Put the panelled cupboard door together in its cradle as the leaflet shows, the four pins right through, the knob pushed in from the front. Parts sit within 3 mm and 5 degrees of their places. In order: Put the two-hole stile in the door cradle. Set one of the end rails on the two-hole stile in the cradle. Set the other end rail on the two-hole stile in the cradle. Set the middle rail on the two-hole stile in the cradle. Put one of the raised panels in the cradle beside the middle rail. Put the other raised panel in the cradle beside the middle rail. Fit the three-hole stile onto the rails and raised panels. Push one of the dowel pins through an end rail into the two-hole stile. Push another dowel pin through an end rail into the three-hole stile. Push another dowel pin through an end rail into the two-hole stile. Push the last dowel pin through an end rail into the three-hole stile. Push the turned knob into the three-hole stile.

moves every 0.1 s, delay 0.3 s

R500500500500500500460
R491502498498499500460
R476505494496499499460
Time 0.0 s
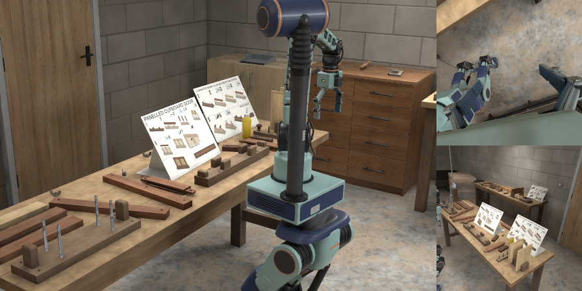C519 R614654810499600500569501573138e575559736

R461507491494498498460
R451508488493497498460
R448508487492496499473
R448508487492496500500
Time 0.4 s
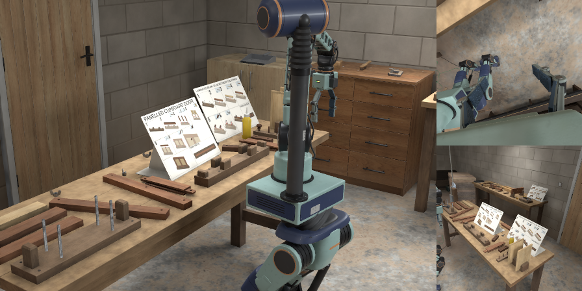C519 R605656808501600494567503574099e573558734

R448508487493496500500
R447507486494496501500
R446507485494497502500
R448507486494497502500
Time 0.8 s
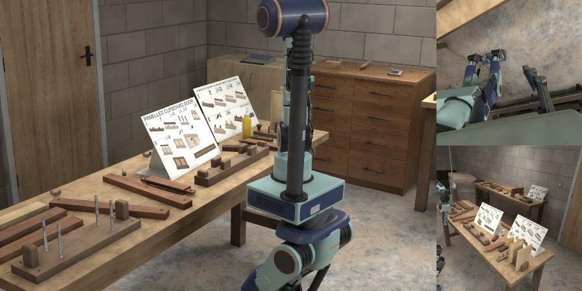C519 R582660802504599484563510577072e568557732

R448507485495496502500
R448507485496496503500
R448507485497496503500
R448507485497496503500
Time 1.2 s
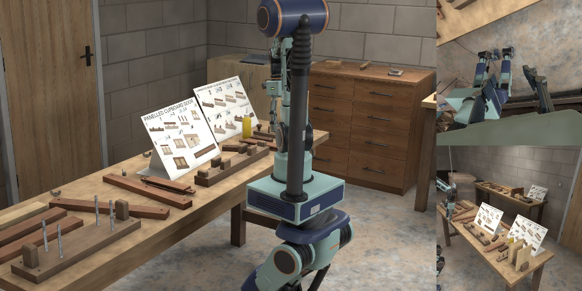C519 R559663795504597476558518579072e564557732

R448508484498496504500
R448509484499496504500
R448509485499496504500
R448509485499496504500
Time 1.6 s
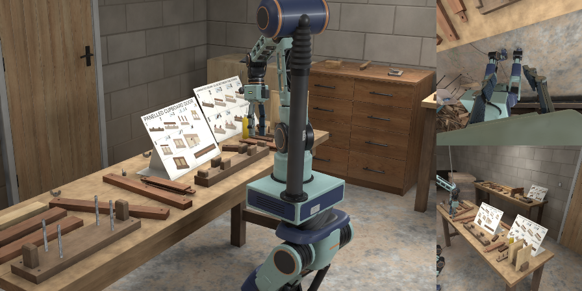C519 R536666787502596472553523582072e560558733

R449509485500496504500
R449510485500496504500
R448511485500496504500
R448511485501496504500
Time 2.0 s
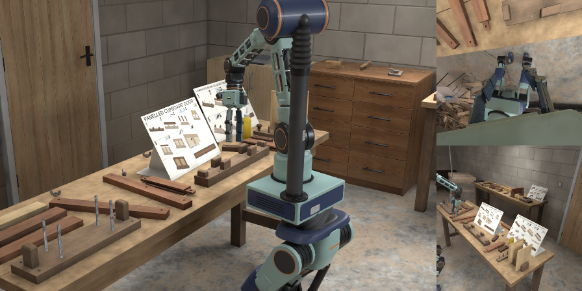C519 R514670780499596471546526585072e555559735

R449511485502496504500
R449511485502497504500
R449512485502497503500
R448512485503496503500
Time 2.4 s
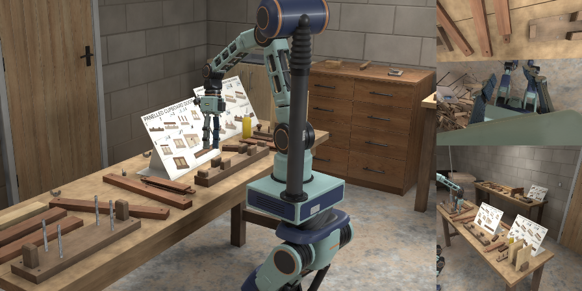C519 R491675773497596472539527588072e547562739

R448513484503496503500
R449513484504497503500
R450512484504497502500
R450512483504497502500
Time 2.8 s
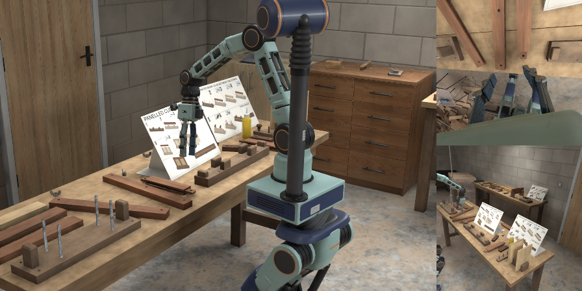C519 R468680765495597475533525591072e536567742

R451513482505497502500
R451513481505497501500
R451513479505497500500
R452514479505497500500
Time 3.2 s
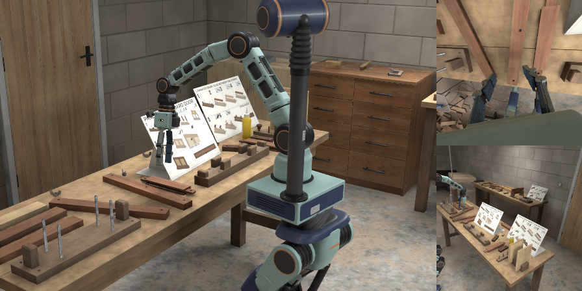C519 R447686757494598481528520594072e522574742

R453514477506497500500
R454514475506498500500
R456515473506498499500
R457517472506498499500
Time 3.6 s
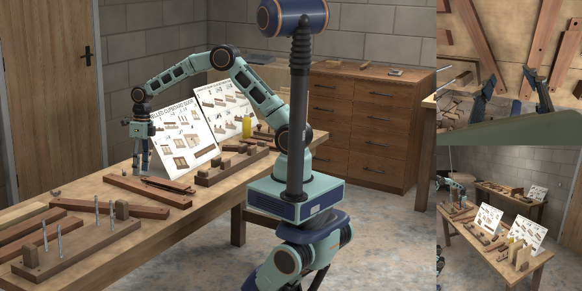C519 R426692747496599488524513596072e506586737

R459519473506498499500
R464520475505499499500
R475522482504499499500
R487525492
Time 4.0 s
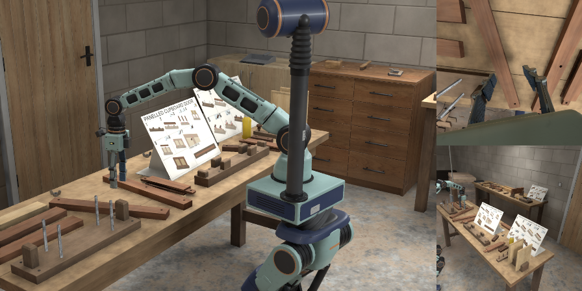C519 R407699735499600496521504598072e491602728

R496519499
hold
hold
hold
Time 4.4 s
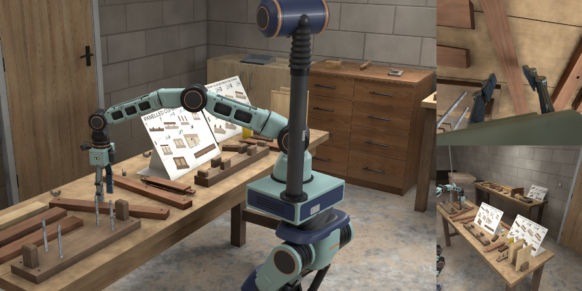C519 R400709730501600500520500598072e484615723

R500501501
R500507501
R501514501
R502518502
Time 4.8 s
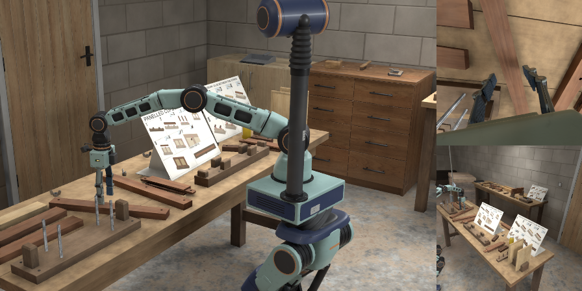C519 R400709730500600500520500598072e484615723

R503518502
R502517502500500499500
R501515502
R501510501
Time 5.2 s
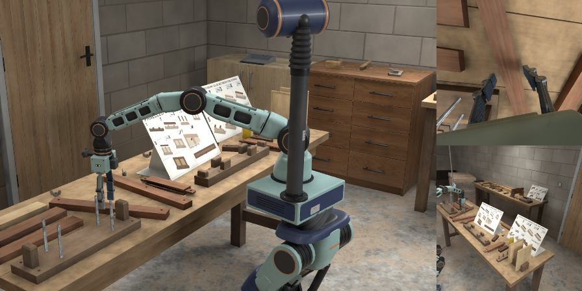C519 R401716731500600500520500598072e484617724

hold
hold
R500500499500500500460
R500500500500500500460
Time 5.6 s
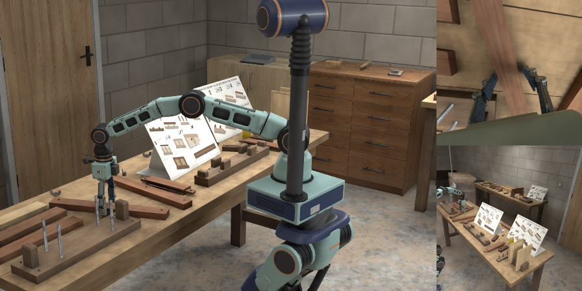C519 R401720731501600500520500598072e483620724

R500500500500500500460
R500500500500500500460
R500500500500500500460
R500500500500500500490
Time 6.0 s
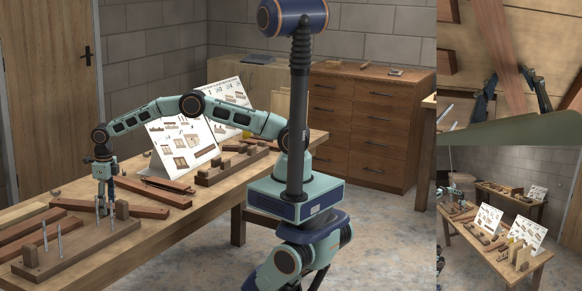C519 R401720731501600500520500598055e483620724

R500500500500500500490
R500500500500500500490
hold
hold
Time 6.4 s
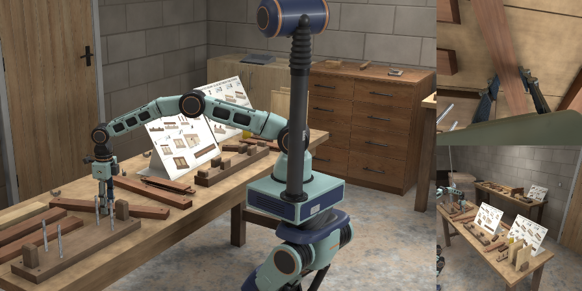C519 R401720731501600500520500598049e483620724

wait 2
R504491504
R508481508
R511471512
R515468515501499501500
R522466522503496502500
R529466527504494503500
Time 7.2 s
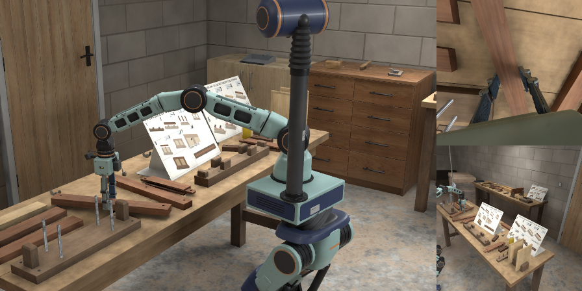C519 R404714734501600500520500598049e486612726

R534470531506492503500
R537475533508490504500
R538480533508488504500
R540482534509488503500
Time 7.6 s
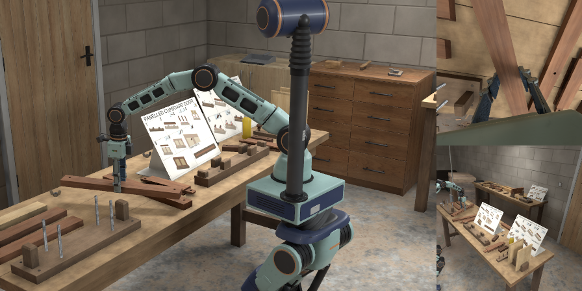C519 R416700746495600506511494599049e498592729

R540484535510488503500
R540484534510487503500
R540483535510488503500
R538482535510488504500
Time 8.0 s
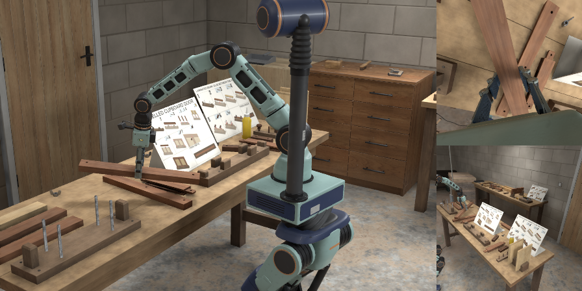C519 R433693761484597518493481598049e514575730

R538482535510488504500
R538482536511489504500
R537482536511490505500
R536483536511490506500
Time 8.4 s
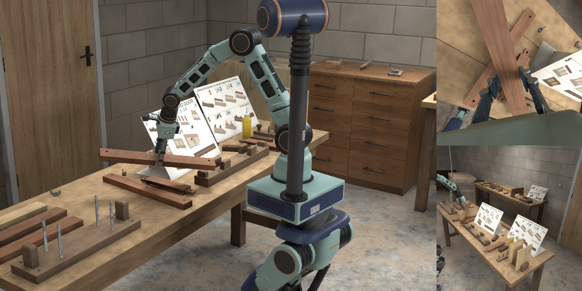C519 R449685777472592528476465591049e531565730

R537485537512491506500
R537487538513491507500
R537489538513491508500
R538491538513492508500
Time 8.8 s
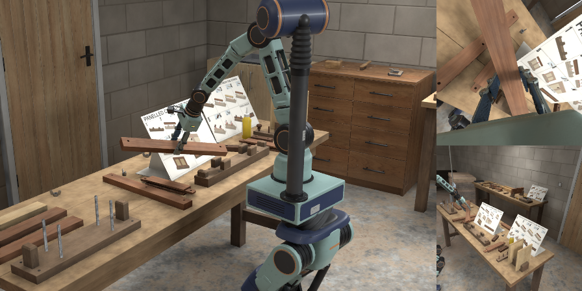C519 R465679793458582538467447578049e546560729

R538494536513493509500e514502516
R538498534514494510500e509505524
R539501533514495510500e504511530
R538504530514495510500
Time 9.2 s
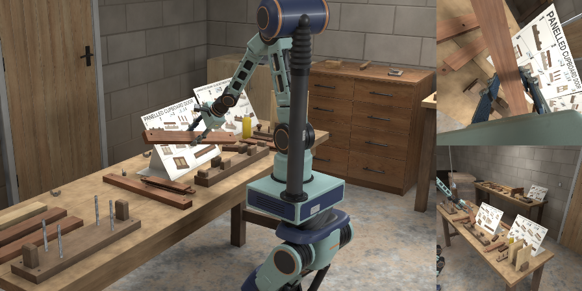C519 R481675809441567545465429561049e554559734

R538506527515496510500
R540508526515497511500
R541509524515498511500
R542509522515498510500
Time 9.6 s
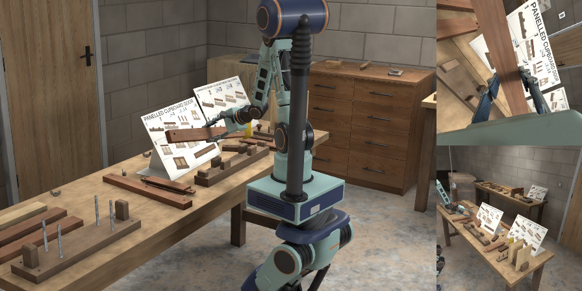C519 R498677823428545552474412540049e556565751

R543510520516498510500
R543511519516498511500
R538511516514499510500
R532511512511500508500
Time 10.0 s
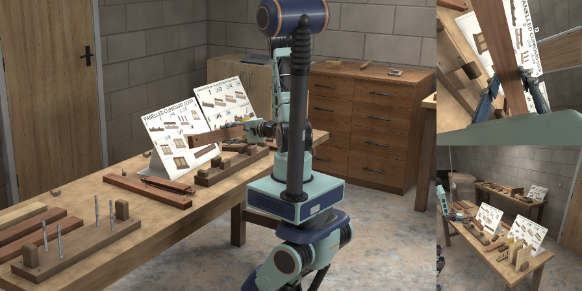C519 R516682833420520556487402518049e564582775

R516515508507500504500
R503519505
R496512502
R498504500500501501500
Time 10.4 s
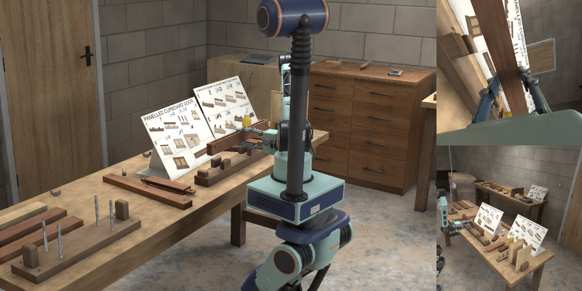C519 R530688839418501557499400501049e574601789

R500499500
hold
R500499500500499500500
hold
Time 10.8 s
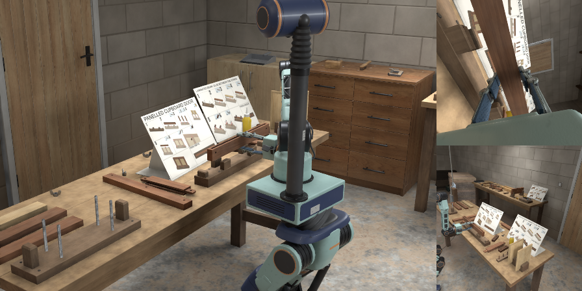C519 R529692840418500557500400500049e574605791

R500503501
R499509503500499501500
R499513505
R500513504
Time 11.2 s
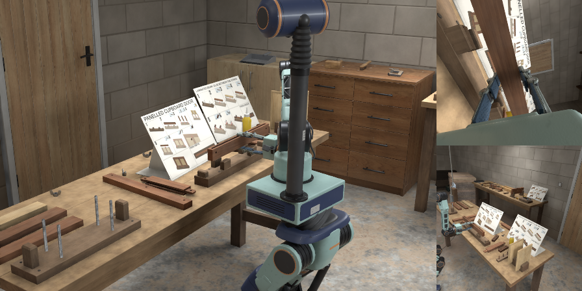C519 R529692840418501557500400500049e574605791

R500510502
R500508502
R500507501500499500500
R500506500
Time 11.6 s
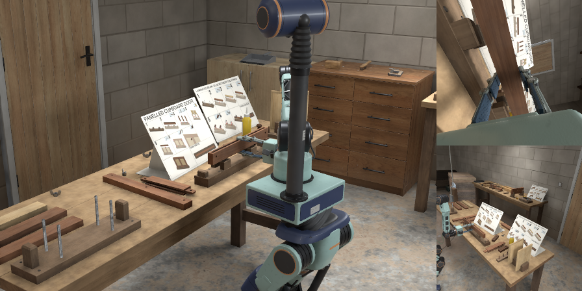C519 R529698842417500556500400500049e575611793

R500504500
hold
R500501500
hold
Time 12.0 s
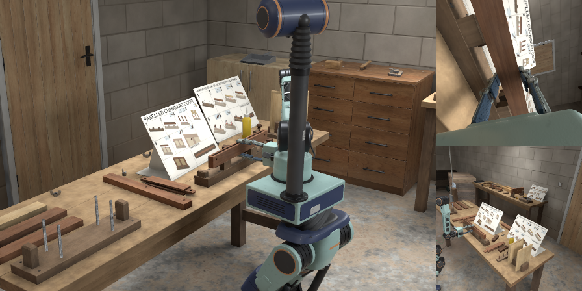C519 R529700842416500555501400500049e575614795

hold
R500501500500500499515
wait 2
R500500500500500500500
hold
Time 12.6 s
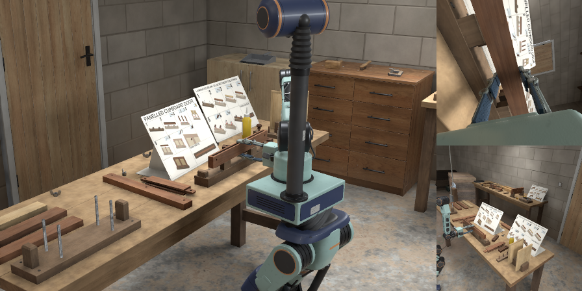C519 R529701842416500555500400500057e575614795

hold
R506500496
R518500487
R527497483499501498484
R529491485498503495500
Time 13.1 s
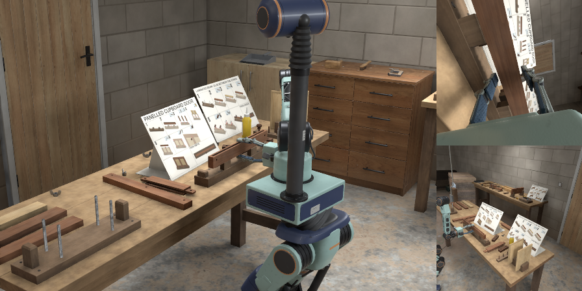C519 R529701842416500555500400500064e575614795

R525485490497505491500
R519482495495507488500
R510482499494508486500
R500485503494508484500
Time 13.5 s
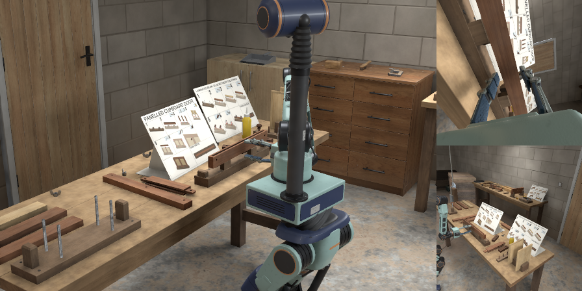C519 R540698836419506558495400502048e579606791

R493488506495509484500
R490490507495509484500
R490492507495508484500
R491493507495507484500
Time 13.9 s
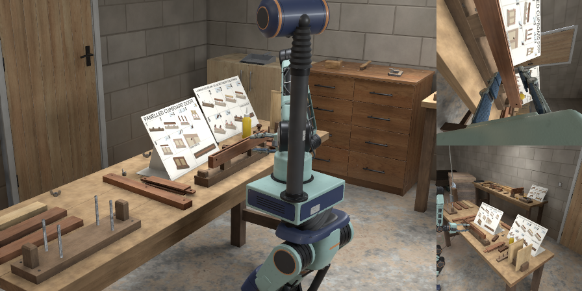C519 R543691836430528566473404512048e569585777

R494494507495508483500
R497493507495508483500
R499492506495508483500
R501492505494508484500
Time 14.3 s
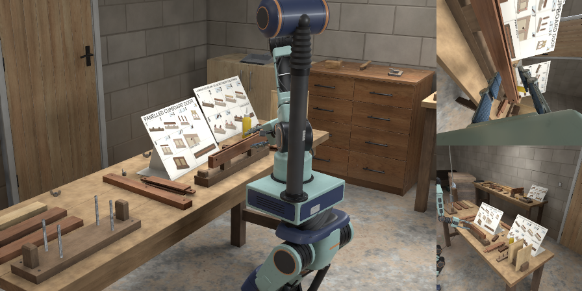C519 R539688839447548570453415523048e558571761

R500492503492507484500
R499491502490507485500
R496491499489506487500
R493492498488504489500
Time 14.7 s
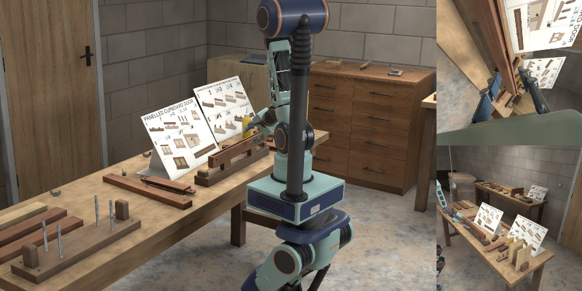C519 R539685841470564570437431536048e554563746

R492492498488503491500
R491492498487501492500e524499506
R485493495485499494500
R478494493483497495500
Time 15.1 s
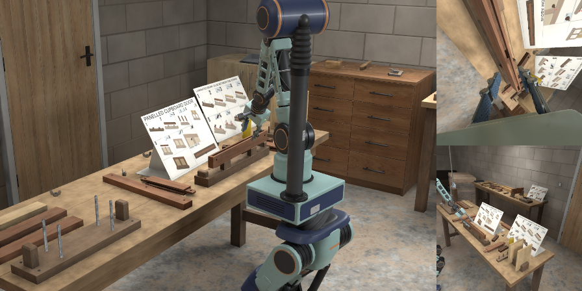C519 R536681841488579560429451550048e558561741

R476493494483496496500
R479493497482496497500
R484492500481495498500
R490492504482495498500
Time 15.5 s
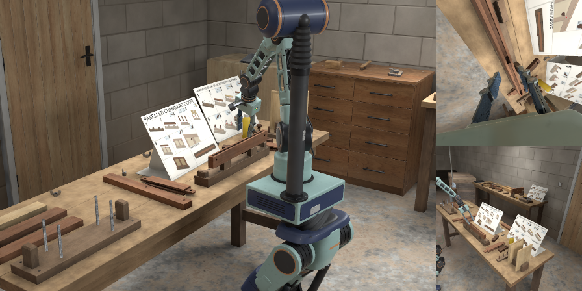C519 R529677839495591540424471558048e563563747

R496492507483496498500
R503492509485497498500
R510493510488498499500
R509496507493499499500
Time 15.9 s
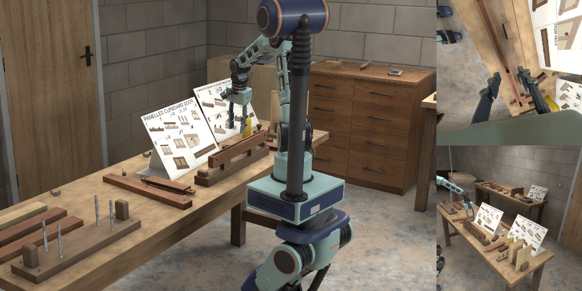C519 R522673839497599514419490558048e562570760

hold
hold
hold
R503513502501499500500
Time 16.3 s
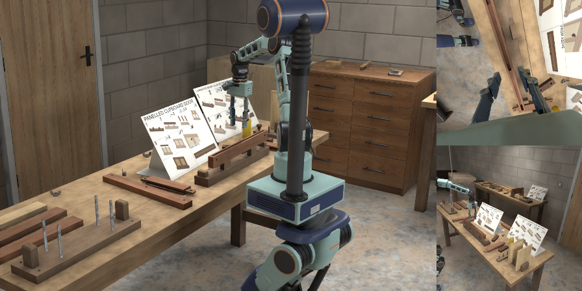C519 R525671843499600499417500556048e563576768

R504525504501499499500
R503527503501499499500
R500523501
R500520500
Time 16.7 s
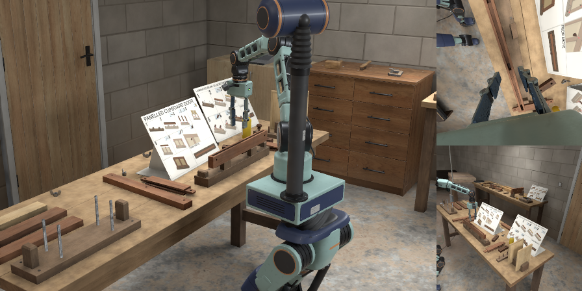C519 R526674843499600499417500555048e563577769

R501520501501499500500
R501520501
R500519500500500500500
R500520500
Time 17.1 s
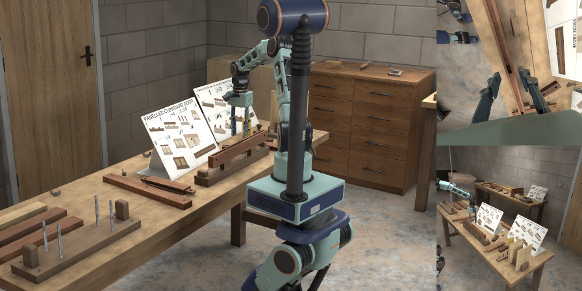C519 R526684844500600500416500555048e562579772

R500519501
R501511500
R500503500
R500499500
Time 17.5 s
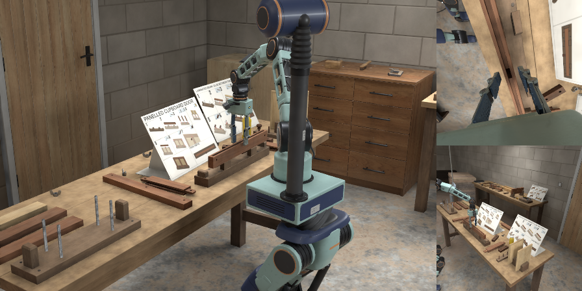C519 R526693844500600500416500554048e562582775

R500500500500500500460
R500500500500500500460
R500500500500500500460
R500499500500500500462
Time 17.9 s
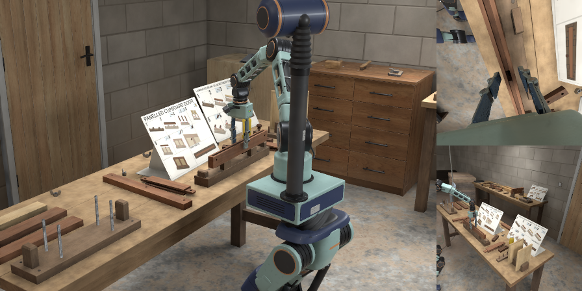C519 R526695844500600500416500554048e562583775

hold
hold
hold
hold
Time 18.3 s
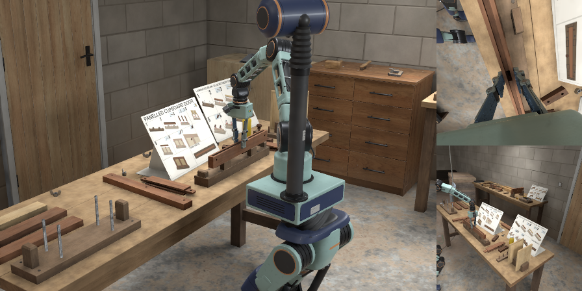C519 R526695844500600500416500554025e562583775

R500496500
R499493501
R494493503
R489497506500501500500
R487499507
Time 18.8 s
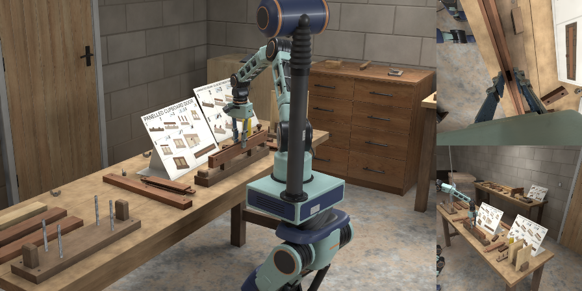C519 R526694844500600500416500554025e562582775

R488499506501501500500
R493503503
R498507501
R500510501
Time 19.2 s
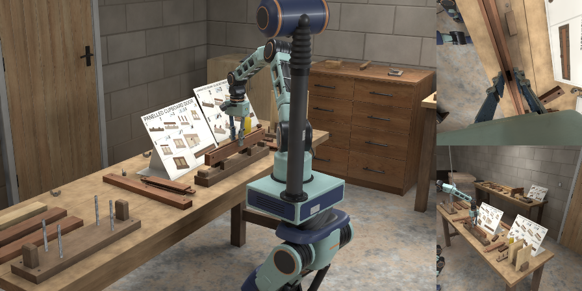C519 R522693846500600500417500555025e559585777

R500510500
R499510499
R500510500
R500510500
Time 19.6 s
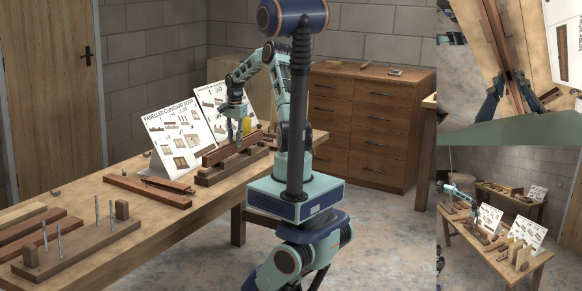C519 R521697847500600501417500556025e558587778

R500510500
R500509500
R500509500
R500505500
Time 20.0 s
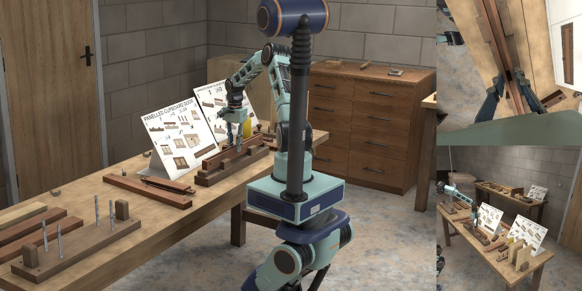C519 R521702847500600501417500556025e558588780

hold
hold
R500503500500500500518
hold
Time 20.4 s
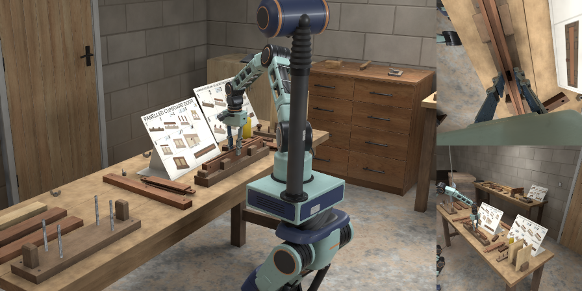C519 R521705847500600501417500556025e557589780

R500502500
hold
hold
hold
R500492500
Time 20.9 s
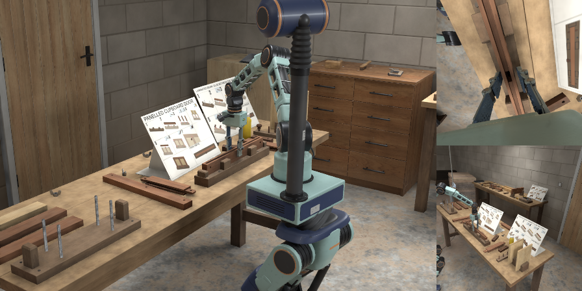C519 R520705847500600501417500556043e557590781

R500479500
R497470497500502499526
R492470493500505499500
R484476487500510498500
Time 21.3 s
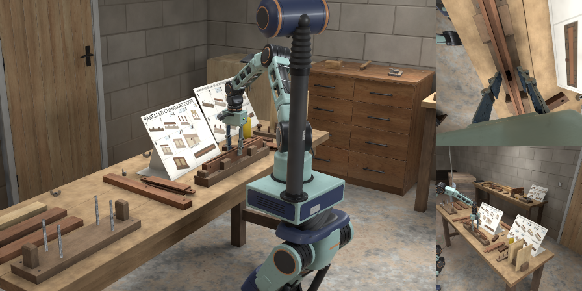C519 R521701847500600501417500556044e558588779

R479482482499514497500
R474490478499516496500
R472497477500517496500
R472501476500518496500
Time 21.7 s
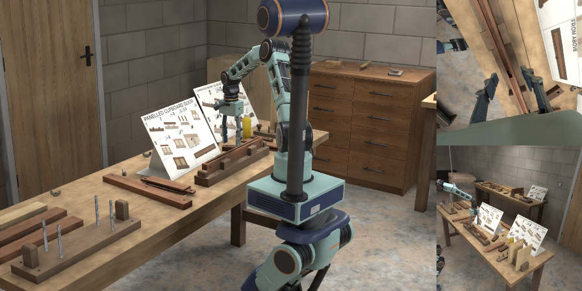C519 R515690842503600500425502567070e554582773

R472502476500518496500
R473502477500518496500
R472501476500518497500
R472501476500518497500
